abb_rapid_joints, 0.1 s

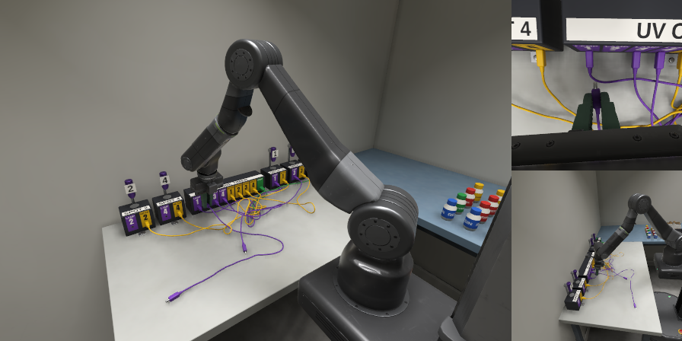R joints -24 53 78 -6 38 22, 638 174 81, 19 2 -98, 11 -99 0, 11. Torso joints 495. Base. Camera -173 452 585, 78 -48 -40, -53 -85 -2
MoveAbsJ [-24.2,53.4,78.1,-5.5,38.0,22.0], vmax, fine, tool0;
g_MoveTo 10.8;
Set_torso [495.4];
Set_base [0.0,0.0,0.0];

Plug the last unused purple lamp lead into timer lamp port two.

MoveAbsJ [-22.2,56.8,76.1,-6.7,37.0,26.6], vmax, fine, tool0;
g_MoveTo 0.0;
Set_base [-0.1,0.0,0.0];
